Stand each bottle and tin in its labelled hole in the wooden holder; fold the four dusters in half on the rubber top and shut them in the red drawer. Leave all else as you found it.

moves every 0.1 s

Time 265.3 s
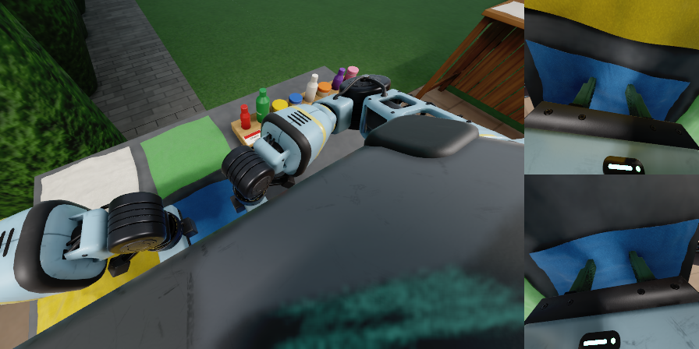C561 R494621287500600500548500412059e556567333 L455622265500600500451500587052e385562231 E469561

hold
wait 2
L500502500
R500503500499500500494 L500502500500500500494
hold
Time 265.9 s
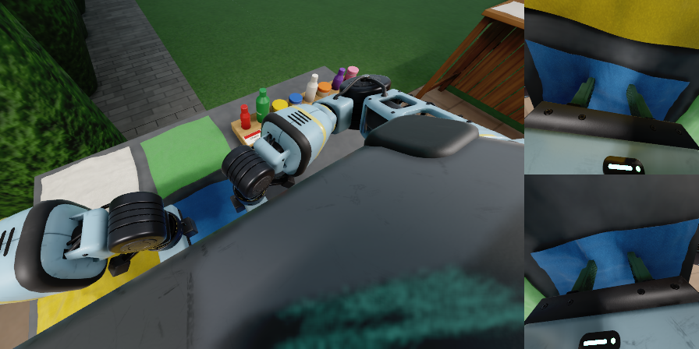C561 R493621288499600500548501412054e556567333 L455622265500600500452500587055e385562231 E469561

R501502499 L500503500500500500490
hold
R501503499500500499495 L499502500500500500503
hold
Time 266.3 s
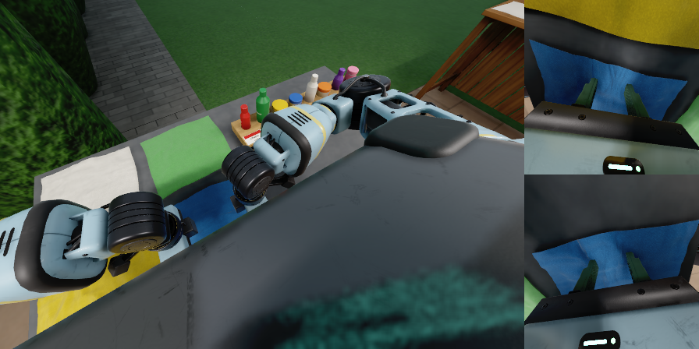C561 R494621287500600501548501412050e556567333 L455622265500600500452500587049e385562230 E469561

hold
hold
R501503499499500500494 L500503500500500500494
hold
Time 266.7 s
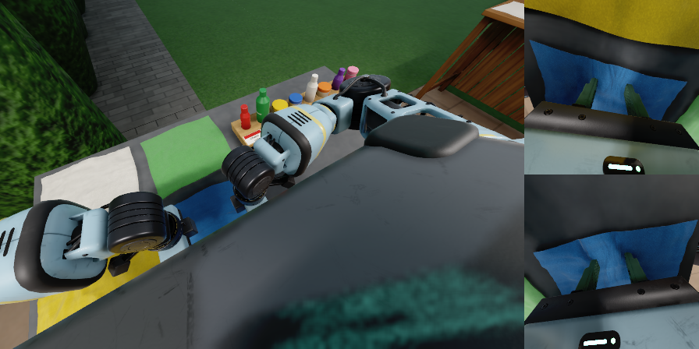C561 R494621287499600501548501412045e556567333 L455622265500600500452500587045e385562230 E469561

hold
hold
R501502500499500499493 L500502500500500500493
hold
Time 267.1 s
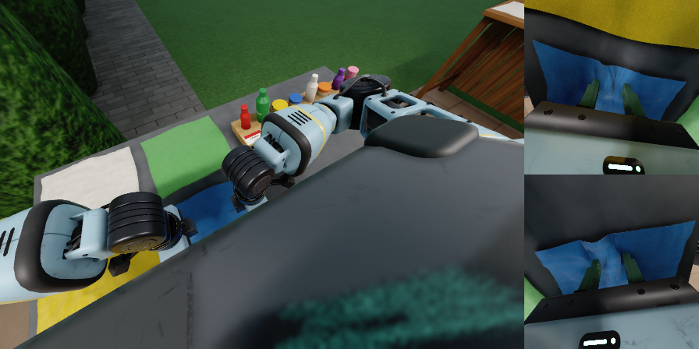C561 R494621287500600500548500412038e556567333 L455622265500600500452500587039e385562230 E469561

R500503499
R500500500500500500500 L500500500
hold
hold
R500500500500500500503 L500500500500500500503
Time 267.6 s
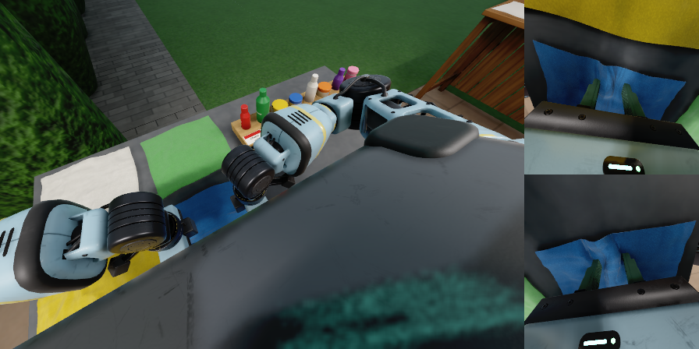C561 R494621287500600500548500412038e556567333 L455622265500600500452500587039e385562230 E469561

hold
L500500500500500500497
R500500500500500500497
R500501500 L500501500
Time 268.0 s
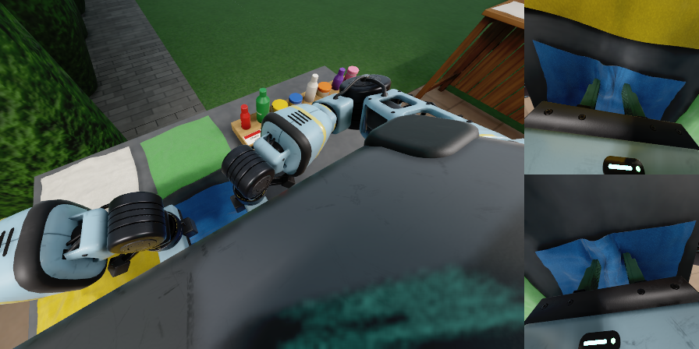C561 R494621287500600501548501412038e556567333 L455622265500600500452500587038e385562230 E469561

R500502500500500500490 L500502500
R500503500 L500503500
R500503500499500500509
hold
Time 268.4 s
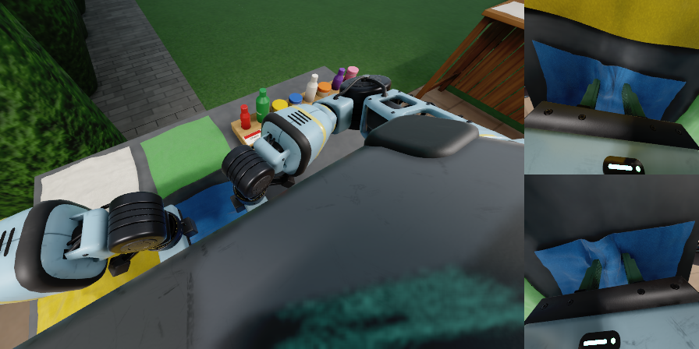C561 R494621287500600500548500413037e556567333 L455622265500600500452500587038e385562231 E469561

L500503500500500500503
hold
hold
R500503501500500500490 L500503500500500500490
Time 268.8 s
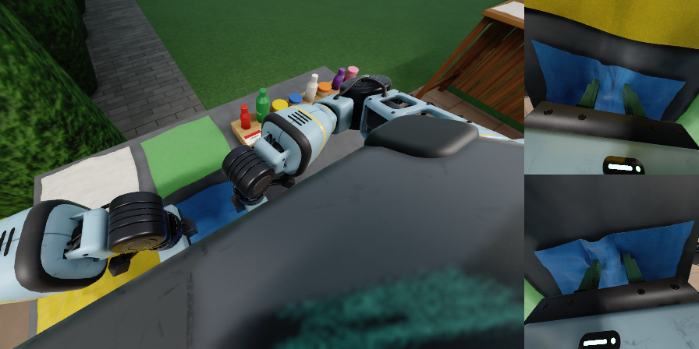C561 R494621287499600500548500413039e556567333 L455622265500600500451500587039e385562231 E469561

R500503501500500500490 L500503500500500500490
R500502501500500499495
hold
R500503500500500500494 L500503500500500500492
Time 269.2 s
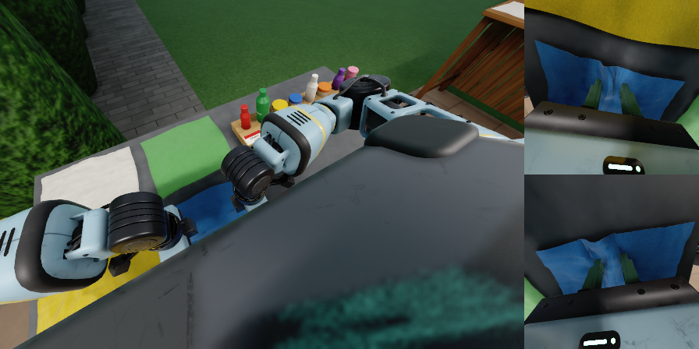C561 R494621288500600501548501413031e556567333 L455622265500600500452500587026e385562231 E469561

hold
hold
hold
R500503500499500500492 L500502500500500500494
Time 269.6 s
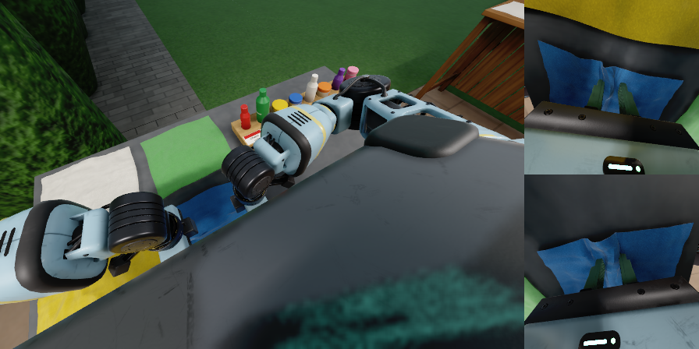C561 R494621288500600501548501413026e556567333 L455622265500600500452500587025e385562231 E469561

hold
hold
R501502500 L499503500
R501502500500500500493 L499503501500500500492
R500503500
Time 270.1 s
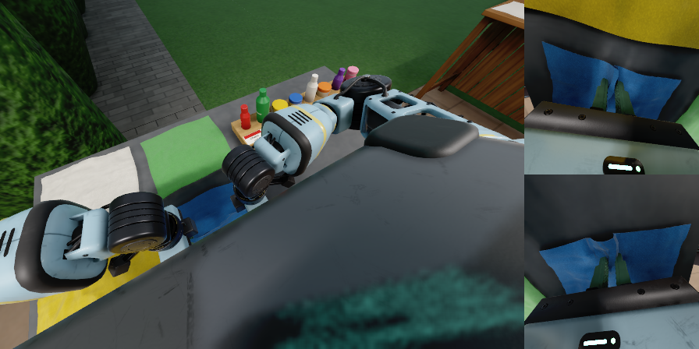C561 R494621288499600500549501413013e557567333 L455622265500600500452500588014e385562231 E469561

hold
hold
R500503499499500499494 L500503500500500500493
R500503499499500499494 L500502500500500500493
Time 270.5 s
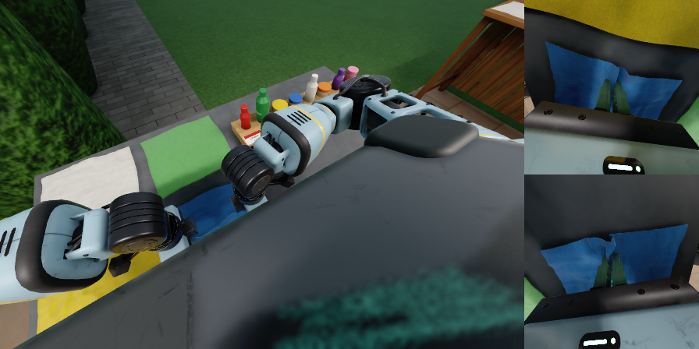C561 R493621288500600500549500413005e556567333 L455622265500600500452500588006e385562231 E469561

R500503500500500500500
L499503502
hold
R500502500 L499503502500500500490
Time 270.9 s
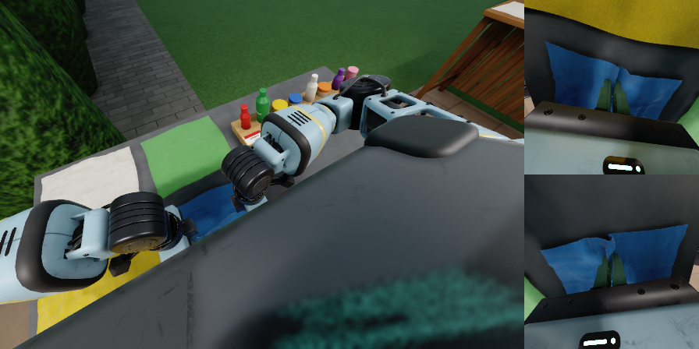C561 R493621288500600501549501413005e556567333 L455622265500600500452500588006e386562231 E469561

hold
R500503500 L498502502
hold
hold
L499503501
hold
hold
hold
hold
hold
hold
L499502501
hold
L499503501
hold
hold
hold
hold
hold
L499502501
hold
L499503501
hold
R500502500
hold
R500503500
hold
hold
L499502501
hold
L499503501
hold
hold
hold
hold
hold
hold
hold
L499502501
hold
L499503501
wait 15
R500498500 L499498501
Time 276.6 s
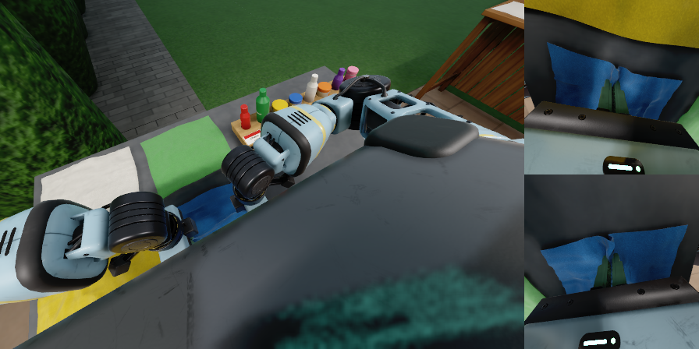C561 R493621288500600501549501413005e556567333 L455622265500600500452501588002e386562231 E469561

R500494500 L499494501
R500488500500500500495 L499488501
R501483500 L500483500
R500479500 L500479499
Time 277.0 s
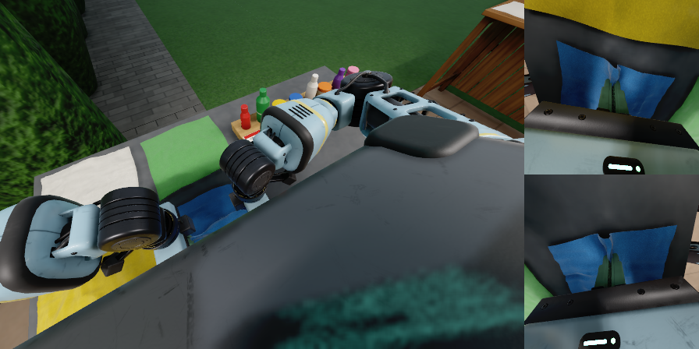C561 R494617287500600500549501413002e556565333 L455618265500600500452500588002e385560231 E469561

R500477500 L500477499
R501477499 L501477499
R501477498 L501477498
R502478498 L502477497500500500500
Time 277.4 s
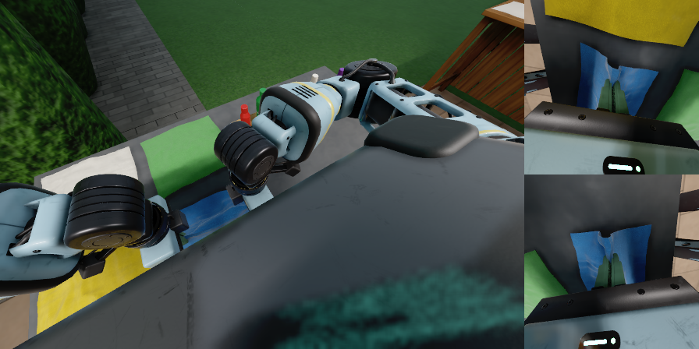C561 R494606287499600500548501413002e554560335 L455607264500600500452500588002e385554232 E469561

R502478497 L502477496
R502477496 L502478496
R502478496 L502478496
R502481497e496485502 L502480496
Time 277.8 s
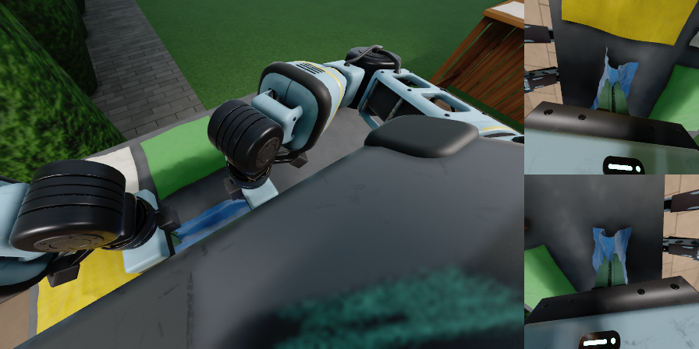C561 R495597286499600500548501413002e552555336 L456598263500600500452500587002e385549234 E469561

R502484497e497480503 L502484497
R502488498e499481502 L501489498e500490502
R501492499e501485502 L501492498
R501496500 L501496499
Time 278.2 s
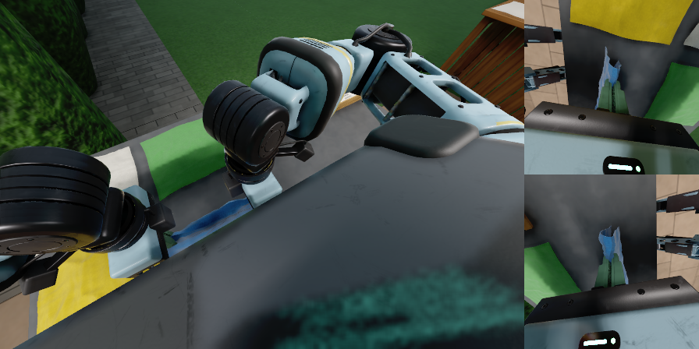C561 R495590284499600500549500413002e551547337 L457591262500600500452500588002e385545234 E469561

R500499500 L500499500
hold
hold
hold
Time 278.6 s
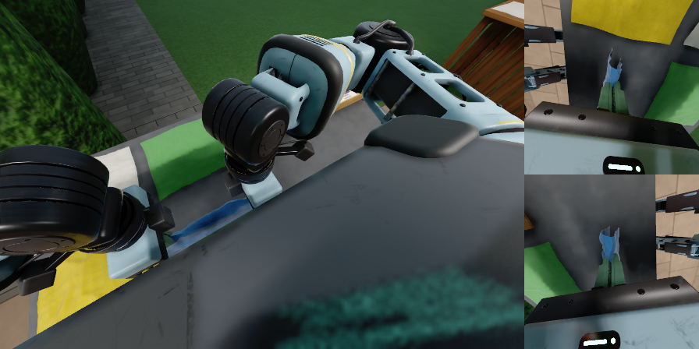C561 R495590284499600500549500413002e551546337 L457591261500600500452500588002e385545235 E469561

hold
hold
hold
hold
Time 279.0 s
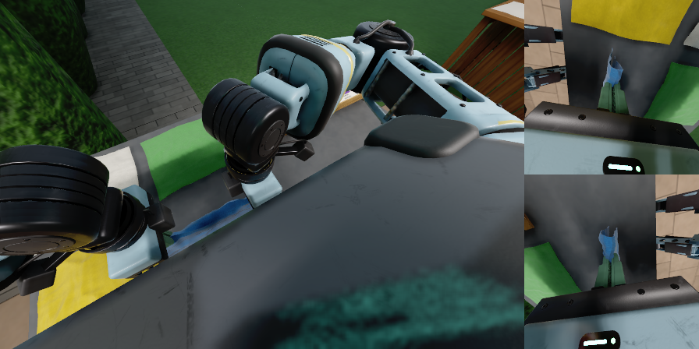C561 R495590284499600500549500413002e551546337 L457591262500600500452500587002e385545235 E469561

hold
hold
hold
hold
